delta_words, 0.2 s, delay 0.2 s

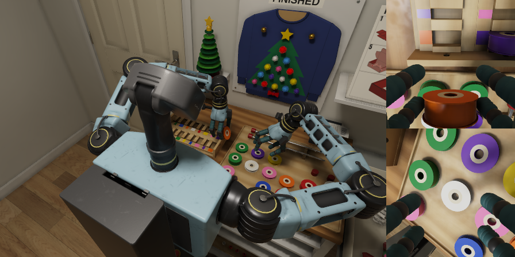R 258 683 641, -41 90 12, 91 42 -3, 56, tips 19 -36 131, 19 36 131, -19 36 131, -19 -36 131. L 93 681 745, 6 100 -3, 48 0 88, 47, tips 19 32 131, 19 -32 131, -19 -35 131, -19 35 131. Base. Camera 802, -3 66 75, 100 4 0

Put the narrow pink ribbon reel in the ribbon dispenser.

R right 16 down 31 near 30 tipnear 1 ccw 18 tipright 16 open 1t500500500i500500500m500500500r500500500 L left 49 down 16 away 18 tipaway 6 tipleft 11 open 1t500500500i500500500m500515498r500485497 B500500500
